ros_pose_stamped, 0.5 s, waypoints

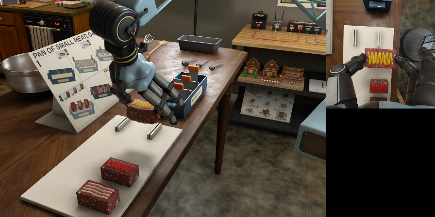R 563 359 165, 12 -40 -91, -95 -30 0, 68, tips 0 -48 176, 30 103 172, 0 44 178, -30 103 172. Camera 4 905 562, 59 -66 -46, -75 -66 0
pose: {position: {x: 0.5628, y: 0.3587, z: 0.1645}, orientation: {x: 0.787, y: -0.578, z: 0.171, w: 0.127}}
gripper: {position: 0.0681}
thumb: {thumb_x: 0.0000, thumb_y: -0.0479, thumb_z: 0.1758}
index: {index_x: 0.0303, index_y: 0.1034, index_z: 0.1717}
middle: {middle_x: 0.0000, middle_y: 0.0435, middle_z: 0.1779}
ring: {ring_x: -0.0303, ring_y: 0.1029, ring_z: 0.1715}

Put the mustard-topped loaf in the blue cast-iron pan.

pose: {position: {x: 0.6045, y: 0.2398, z: 0.1651}, orientation: {x: 0.786, y: -0.579, z: 0.172, w: 0.130}}
gripper: {position: 0.0520}
thumb: {thumb_x: 0.0000, thumb_y: -0.0411, thumb_z: 0.1752}
index: {index_x: 0.0303, index_y: 0.0949, index_z: 0.1765}
middle: {middle_x: 0.0000, middle_y: 0.0341, middle_z: 0.1769}
ring: {ring_x: -0.0303, ring_y: 0.0953, ring_z: 0.1760}
